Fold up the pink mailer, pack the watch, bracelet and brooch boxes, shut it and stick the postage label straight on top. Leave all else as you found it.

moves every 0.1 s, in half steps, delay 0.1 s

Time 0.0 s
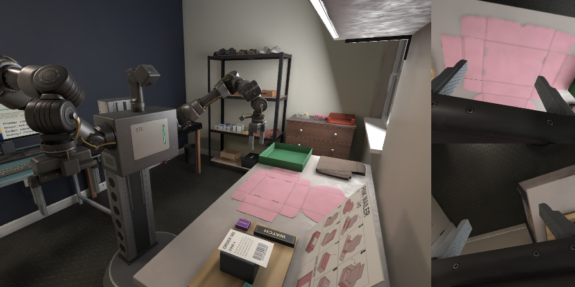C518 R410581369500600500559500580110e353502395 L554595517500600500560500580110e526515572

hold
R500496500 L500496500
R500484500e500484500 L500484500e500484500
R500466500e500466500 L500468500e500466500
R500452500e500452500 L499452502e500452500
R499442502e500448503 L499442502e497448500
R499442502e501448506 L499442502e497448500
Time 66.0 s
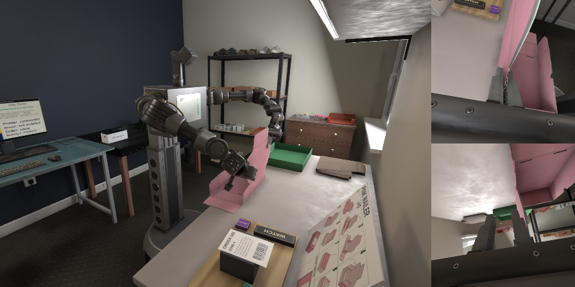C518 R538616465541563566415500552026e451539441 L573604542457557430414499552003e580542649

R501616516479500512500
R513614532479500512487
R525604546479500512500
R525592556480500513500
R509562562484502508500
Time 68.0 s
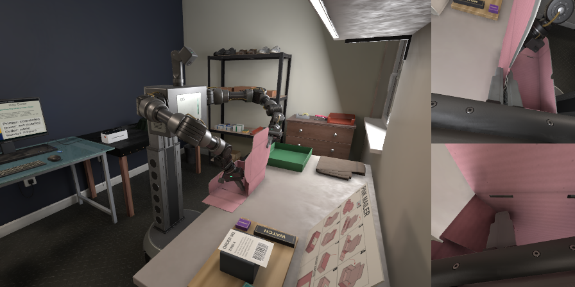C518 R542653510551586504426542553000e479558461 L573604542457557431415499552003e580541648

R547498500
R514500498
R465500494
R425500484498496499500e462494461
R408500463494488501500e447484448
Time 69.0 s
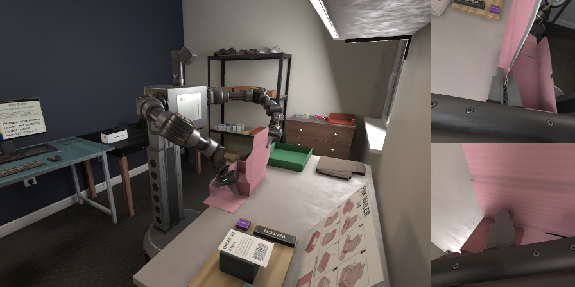C518 R525652492546588507415542531000e460553446 L573604542457557430415499552003e580541649

R386496479495476506500e402506457 L500502500
R382498494495476506500e406506462
R382502514494474508500e428502473
R388504536496472509500e442514484
R400508560496470509500e465530494
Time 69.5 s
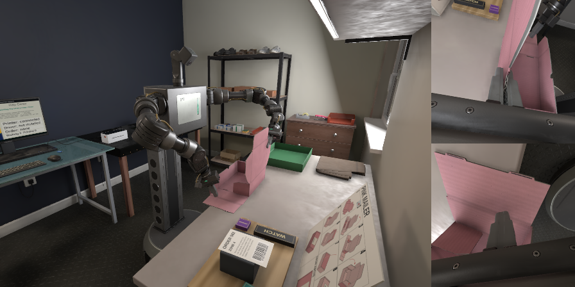C518 R496651492539591513408538510000e439555437 L573604542457557430415499552003e580541649

R421510576495472506500e502532504
R474510588496482505500e566530525
R522510591e612524544
R535506564e592512537
R518502529
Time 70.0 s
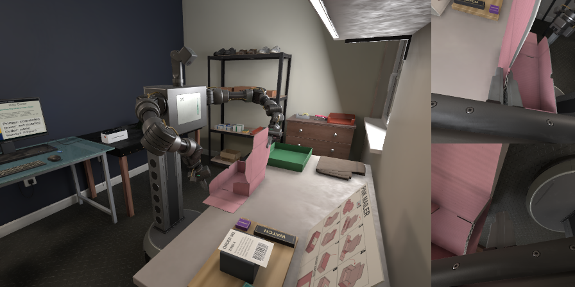C518 R491653511534593515406535497000e453561444 L573604542457557430415499552003e580541648

R503500502500500500500
hold
hold
R520500480494490501500
R539498462489482502500
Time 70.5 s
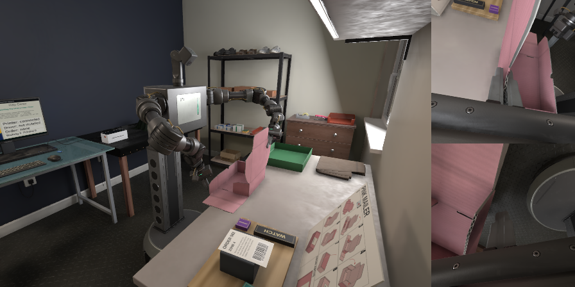C518 R492654510533593515406534495000e454561444 L573604542457557430415499552003e580541648

R557496458485478504500
R564496471483480502500
R570494487483480502500
R572492504486480502500e572472541 L499502502503502500500
R567492520489480502500 L499502502
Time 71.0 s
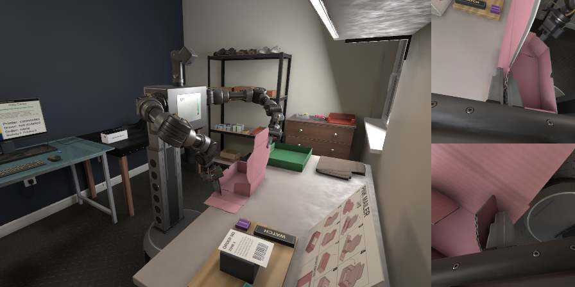C518 R507653505529595509408530474000e465554449 L573604542458557430414499551003e580541649

R562494534490478500500
R551494548492478497500
R541494558492478497500
R524496565494482498500
R509496572496486499500
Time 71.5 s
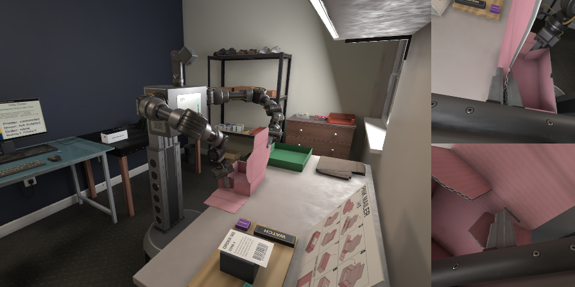C518 R518651515528596507414529457000e478552459 L573604542457558430414499552003e580541649

R490498570498492499500e544502551
R481498566
R483500542
R493500512
R509502462500498500500
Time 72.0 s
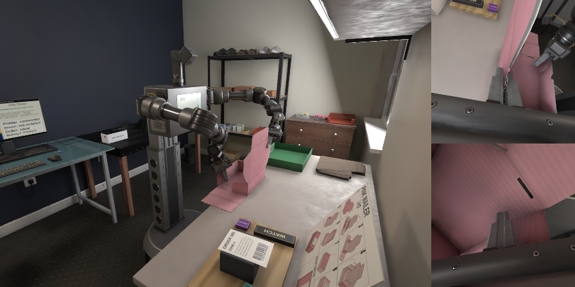C518 R516651529529596507417529452000e488553470 L573604542456558432415498553003e580541648

R517502423501494498500
R508502406503482492500
R487504413504470488500
R464506428504462485500e393506413
R449506442503460482500e391508426
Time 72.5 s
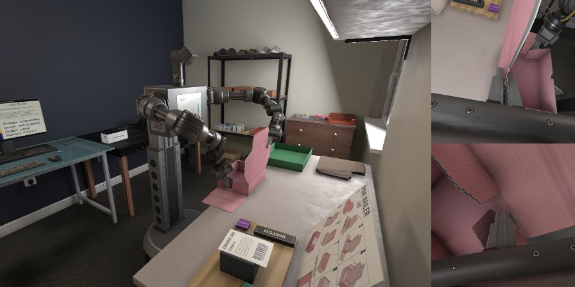C518 R517651511532594513426533442000e474553456 L573604542456558431415498552003e580541648

R441500448500462480500e383512433
R436496452497464478500
R437492450494466475500e359524445
R436490449492466474500e351526456
R438488446492468474500
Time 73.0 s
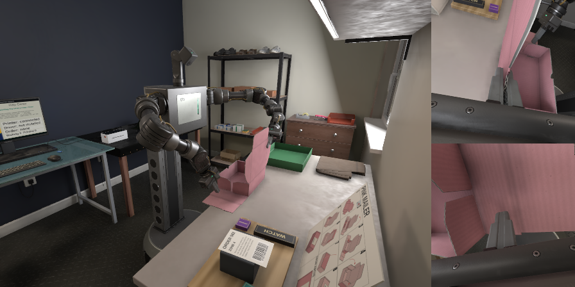C518 R501651497544587523457543421000e437558437 L573604542457558431415499552003e580541648

R439488444490470473500
R435498436491472468500
R431506428494476465500
R431516421495480464500
R441524426495484464500
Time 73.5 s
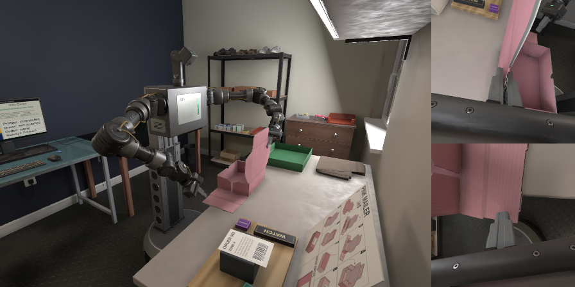C518 R485651481560575529487545412000e400560435 L573604542457558431415499552003e580541648

R476544455494488471500
R517562490496492482500
R552570521499496492500
R559566532
R539542524
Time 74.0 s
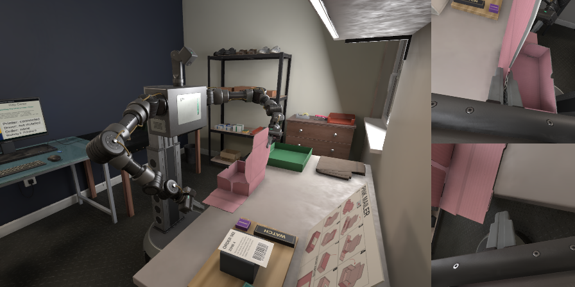C518 R488664479568566532499544410000e404571438 L573604542457558431415498552003e580541648

R517518510
hold
hold
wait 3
R497498500
hold
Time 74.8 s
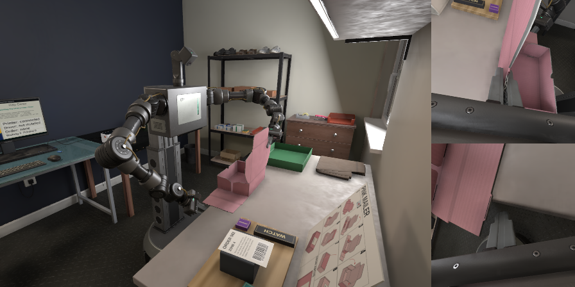C518 R490667480568566531499544410000e406573438 L573604542457558431415499552003e580541648

hold
hold
R508476509 L503504500504500501500
R517450518 L504504498506500505500
R527426520502502501500
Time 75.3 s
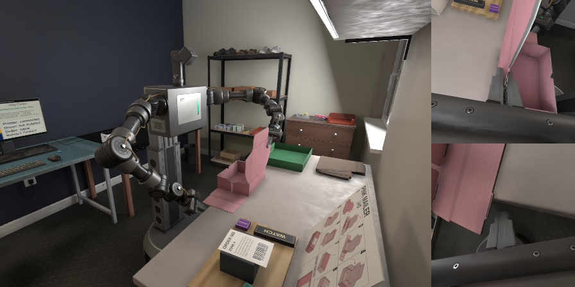C518 R491664481568566531499544410000e406571437 L573604542456558431415498552003e580541648

R537420520504506501500
R558420516509510504500
R570428510511514508510
R581434505508518513507
R581442505504520518514
